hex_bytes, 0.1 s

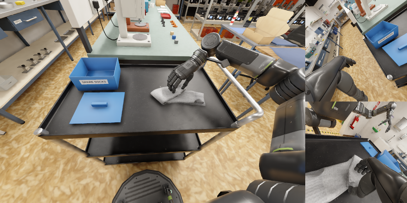R 149 351 370, -11 99 -7, -85 -12 -50, 52, tips 15 13 124, 21 81 125, 4 80 126, -13 80 121, -28 81 109. L -452 175 135, 0 100 0, 18 0 -98, 96, tips 15 13 123, 21 -104 125, 4 -107 126, -12 -107 122, -28 -104 102. Base. Head -16 40. Camera 1229, 4 78 63, 100 -5 0

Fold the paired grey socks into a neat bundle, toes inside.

8008108028008008008AB80080E8008007ED8008007ED8008007ED800800800800800800800800800800000800800800800800800800800800800800800800800800800800800800800
